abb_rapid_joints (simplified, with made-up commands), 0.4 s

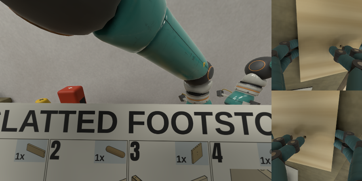R joints 58 62 -57 72 96 -75 95, 498 -335 794, -6 28 -96, 19 -94 -29, 59, tips 0 -34 145, 12 43 147, -12 42 147. L joints 100 -12 -112 31 -52 49 -25, 478 -233 791, 6 -29 -95, 20 -93 30, 60, tips 0 34 145, 12 -42 147, -12 -43 147. Torso joints 477. Base. Head 0 22. Camera 200 0 1068, 93 0 -37, 0 -100 0
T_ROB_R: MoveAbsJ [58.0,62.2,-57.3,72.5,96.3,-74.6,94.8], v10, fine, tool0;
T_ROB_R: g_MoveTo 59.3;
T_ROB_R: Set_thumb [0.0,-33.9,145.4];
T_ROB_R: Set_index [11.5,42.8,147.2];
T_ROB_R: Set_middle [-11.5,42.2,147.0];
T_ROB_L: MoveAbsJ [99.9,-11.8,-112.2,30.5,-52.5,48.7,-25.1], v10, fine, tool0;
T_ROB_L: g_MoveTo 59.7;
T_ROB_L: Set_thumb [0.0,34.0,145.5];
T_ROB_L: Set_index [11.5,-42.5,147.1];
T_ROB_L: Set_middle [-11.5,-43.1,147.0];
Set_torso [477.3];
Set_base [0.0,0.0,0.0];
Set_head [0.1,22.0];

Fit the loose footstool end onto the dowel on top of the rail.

T_ROB_R: MoveAbsJ [57.8,61.4,-57.1,72.9,97.5,-74.3,94.6], v30, fine, tool0;
T_ROB_R: g_MoveTo 42.4;
T_ROB_R: Set_thumb [0.0,-33.5,145.3];
T_ROB_R: Set_index [11.5,10.1,141.0];
T_ROB_R: Set_middle [-11.5,11.5,141.9];
T_ROB_L: MoveAbsJ [99.5,-12.4,-111.7,29.6,-52.2,47.3,-25.7], v20, fine, tool0;
T_ROB_L: g_MoveTo 41.8;
T_ROB_L: Set_thumb [0.0,34.3,145.5];
T_ROB_L: Set_index [11.5,-10.9,141.0];
T_ROB_L: Set_middle [-11.5,-10.5,140.9];
Set_base [0.0,0.1,0.0];
